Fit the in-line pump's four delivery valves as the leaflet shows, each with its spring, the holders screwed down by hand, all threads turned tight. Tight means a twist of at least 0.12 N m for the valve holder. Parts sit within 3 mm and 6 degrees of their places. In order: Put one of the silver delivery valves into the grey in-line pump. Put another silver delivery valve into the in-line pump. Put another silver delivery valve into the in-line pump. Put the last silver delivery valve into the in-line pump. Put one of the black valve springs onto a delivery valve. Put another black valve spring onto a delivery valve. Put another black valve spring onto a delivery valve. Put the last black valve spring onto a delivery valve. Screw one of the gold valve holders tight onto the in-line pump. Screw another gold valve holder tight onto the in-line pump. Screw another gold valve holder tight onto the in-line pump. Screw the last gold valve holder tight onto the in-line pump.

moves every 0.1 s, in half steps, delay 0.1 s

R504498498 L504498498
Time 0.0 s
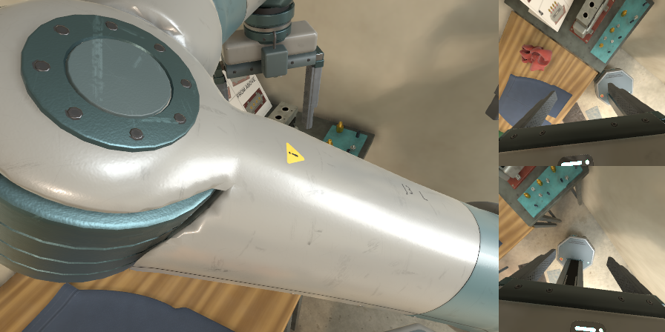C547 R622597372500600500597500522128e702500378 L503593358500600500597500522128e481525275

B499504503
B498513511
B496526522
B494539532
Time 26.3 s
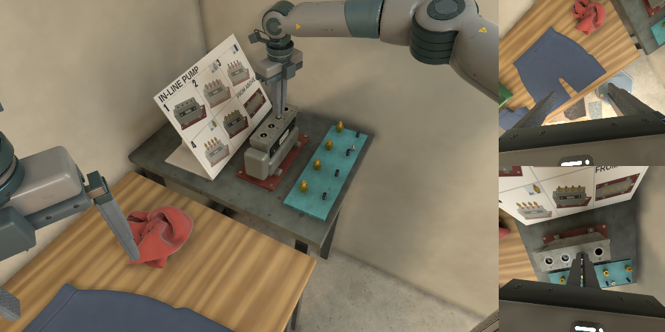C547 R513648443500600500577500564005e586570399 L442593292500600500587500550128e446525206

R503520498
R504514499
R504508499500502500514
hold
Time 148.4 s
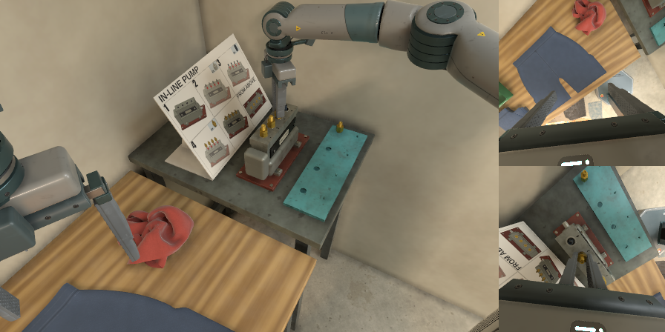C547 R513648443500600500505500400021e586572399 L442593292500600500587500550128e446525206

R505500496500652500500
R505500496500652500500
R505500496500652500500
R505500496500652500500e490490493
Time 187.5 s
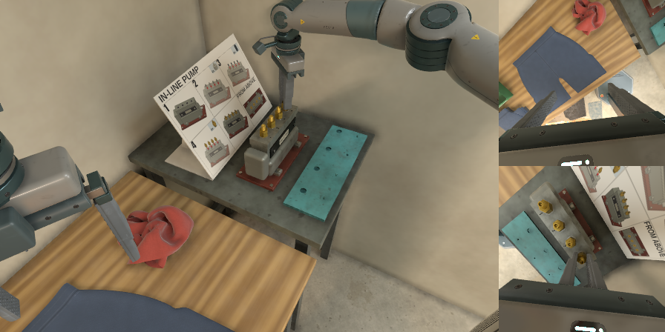C547 R519648453500600500490500600021e584572398 L442593292500600500587500550128e446525206

R506498498500562500510
hold
hold
R503498498
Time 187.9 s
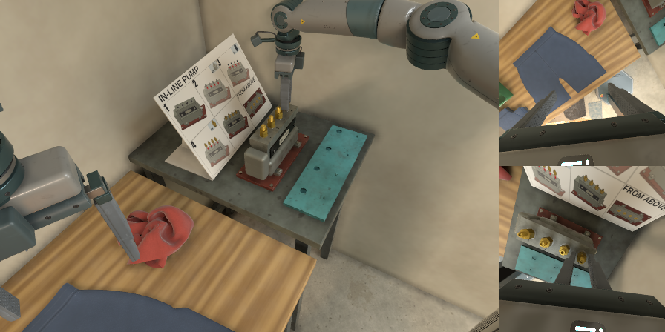C547 R519648453500600500526500597031e584572398 L442593292500600500587500550128e446525206

hold
hold
hold
R505498496500452500500
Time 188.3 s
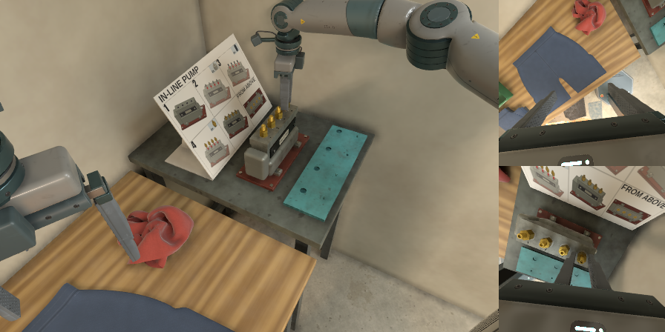C547 R519648453500600500527500596031e584572398 L442593292500600500587500550128e446525206

R505498496500402500500
R505498496500366500500
R503498498500354500500
R503498498500350500500
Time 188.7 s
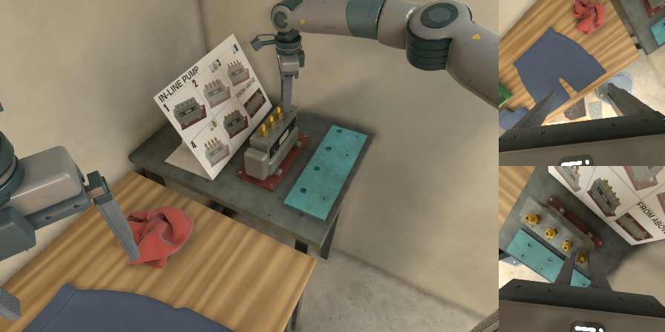C547 R519648453500600500478500597031e585573398 L442593292500600500587500550128e446525206

R503498498500350500500
R503500498501348502500
R505498496501348502500
R506498498500348500500
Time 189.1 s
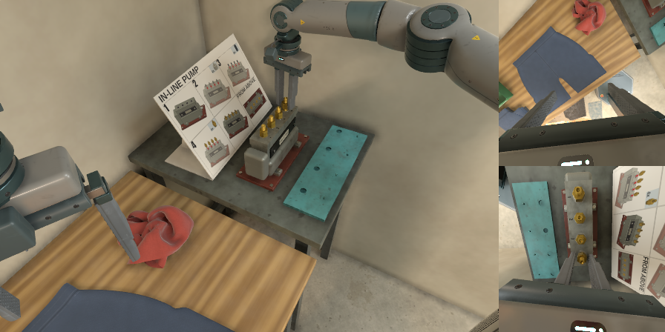C547 R519648453500600500413500550031e585574399 L442593292500600500587500550128e446525206

R503498498500348500500
R503498498500348500500
R503498498500350500500
R504498499500350500500
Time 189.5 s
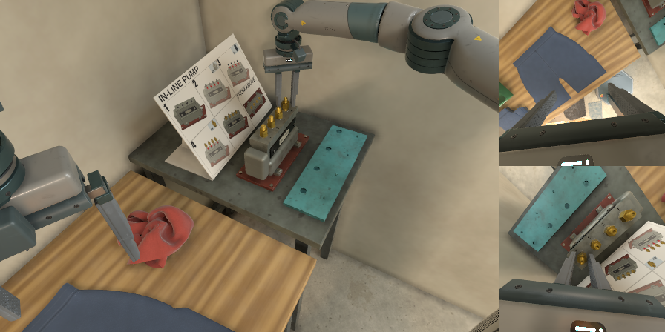C547 R519648453500600500405500469031e586575399 L442593292500600500587500550128e446525206

R504498499500348500500
R503498498500348500500
R503498498500348500500
R503498498500348500500e494506495
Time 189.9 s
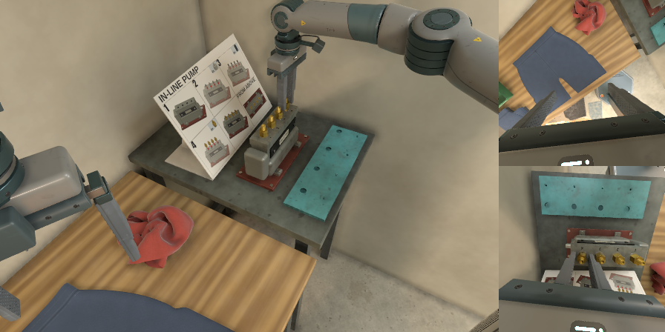C547 R519648453500600500459500409031e586576399 L442593292500600500587500550128e446525206

R503498498500348500500
R505498496500348500500
R505498496500350500500
R505500496500350500500
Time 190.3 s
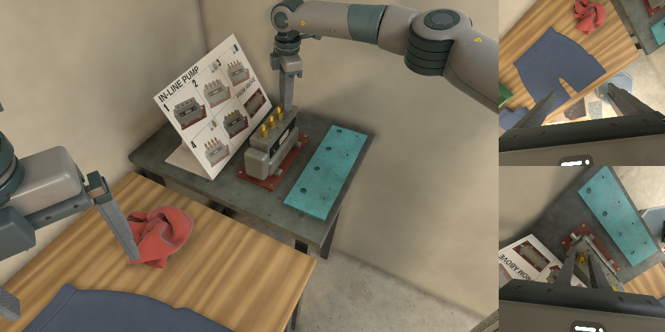C547 R519648453500600500540500408031e586576399 L442593292500600500587500550128e446525206

R504498499500348500500
R503498498500348500500
R504498499500348500500
R503498498500354500500
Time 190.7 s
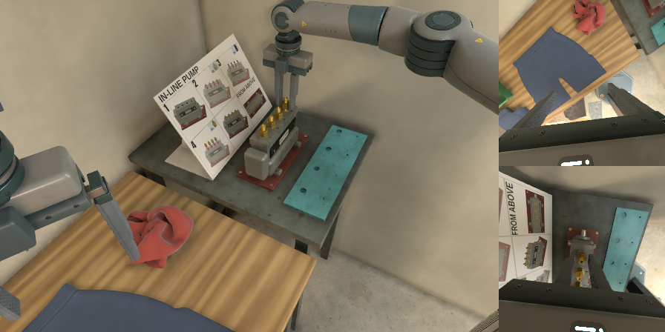C547 R519648453500600500594500467031e587577400 L442593292500600500587500550128e446525206

R503498498500390500500
R503498498500436500469
R503498498500472500500
hold
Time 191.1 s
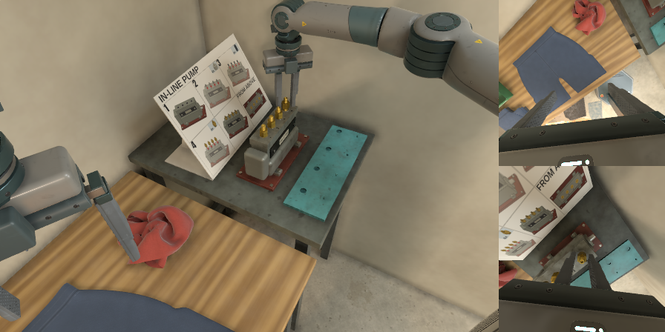C547 R519648453500600500597500523022e586578400 L442593292500600500587500550128e446525206

hold
hold
hold
R503498498500546500500
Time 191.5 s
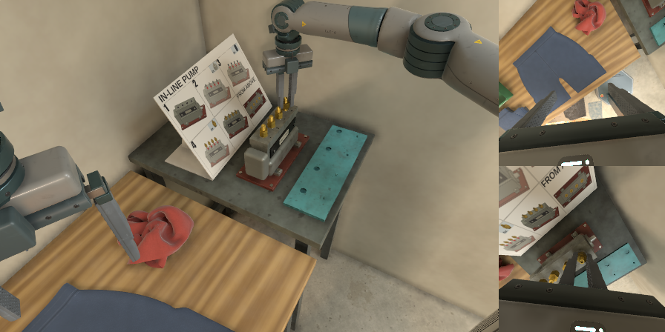C547 R519648453500600500597500525021e586578400 L442593292500600500587500550128e446525206

R503498498500592500500
R503498498500628500500
R504498499500642500500e490494493
R506498498500648500500
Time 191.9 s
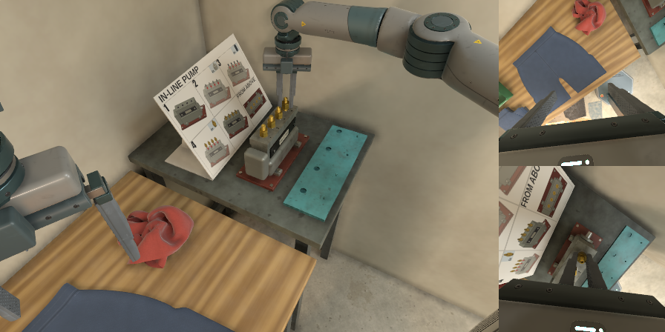C547 R519648453500600500595500469021e586577399 L442593292500600500587500550128e446525206

R506498498500650500500
R506498498500652500500
R506498498500652500500
R505498496500652500500
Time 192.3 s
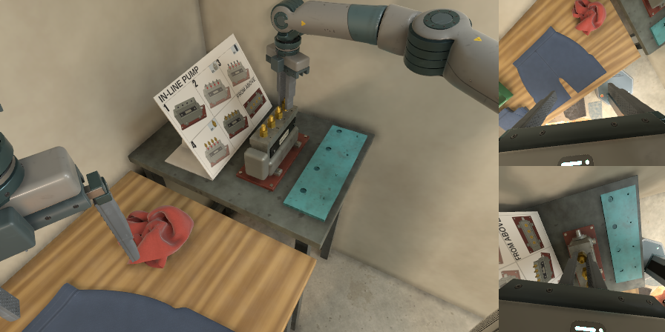C547 R519648453500600500541500409021e586576399 L442593292500600500587500550128e445524206

R505498496500652500500
R505498496500652500500
R505498496500652500500
R505498496500650500500
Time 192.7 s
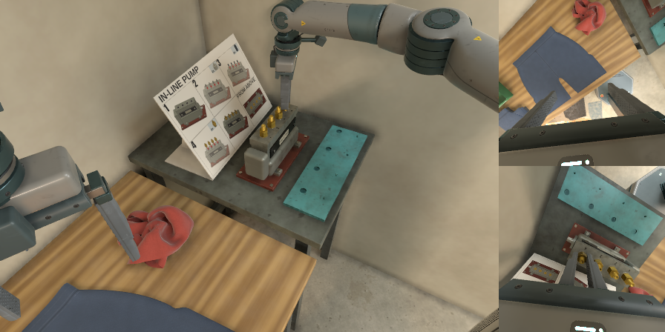C547 R519648453500600500460500408021e586575399 L442593292500600500587500550128e445524206

R505498496500650500500
R505498496500650500500
R505498496500652500500
R505498496500652500500e488498491
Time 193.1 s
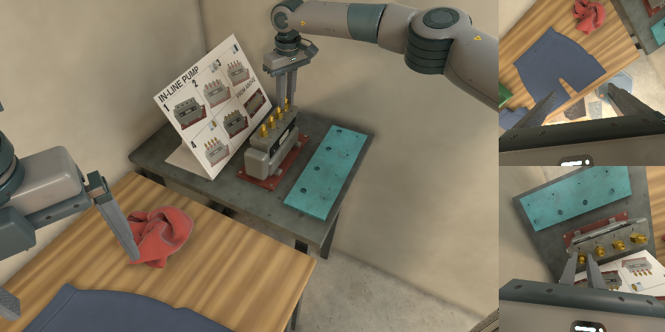C547 R519649453500600500406500467021e586575399 L442593292500600500587500550128e445524206

R505498496500652500500
R505498496500652500500
R505498496500652500500
R505498496500652500500
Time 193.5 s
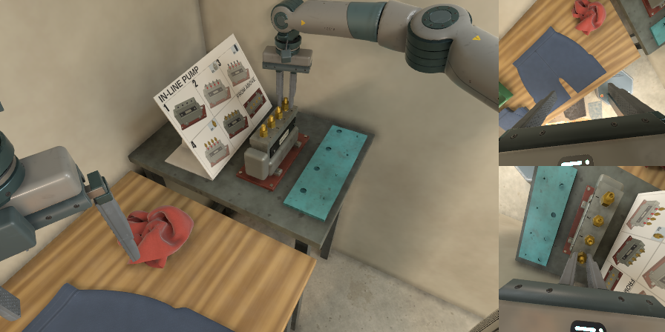C547 R519649453500600500412500547021e585574399 L442593292500600500587500550128e446525206

R504498495500654500500
R504498495500656500500
R504498495500658500500
R505498496500650500500
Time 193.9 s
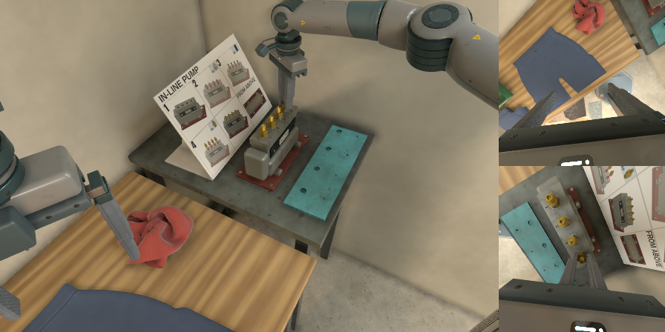C547 R519649453500600500477500597021e585573399 L442593292500600500587500550128e446525206

R505498496500610500500
R503498498500564500510
hold
hold
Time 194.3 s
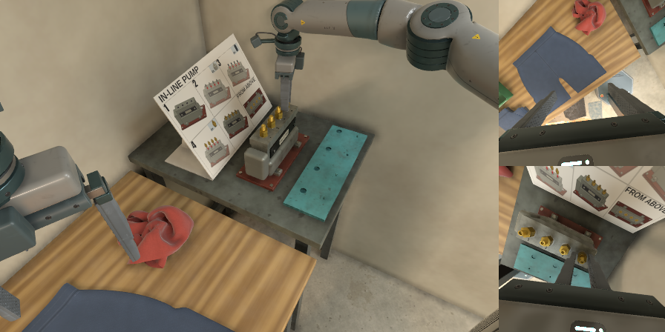C547 R519649453500600500525500597031e584572398 L442593292500600500587500550128e446525206

hold
hold
hold
R505498496500452500500e494502495
R505498496500402500500
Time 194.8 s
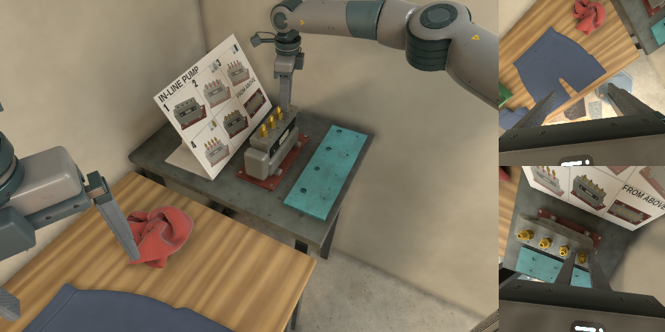C547 R519649453500600500525500597031e584572398 L442593292500600500587500550128e446525206

R505498496500366500500
R503498498500354500500
R504498499500350500500
R504498499500350500500
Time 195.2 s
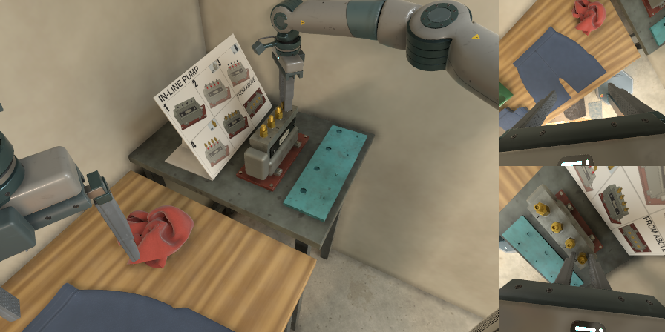C547 R519649453500600500457500591031e585573398 L442593292500600500587500550128e446525206

R504498499500348500500
R503498498500348500500
R503498498498348501500
R503498498498348501500
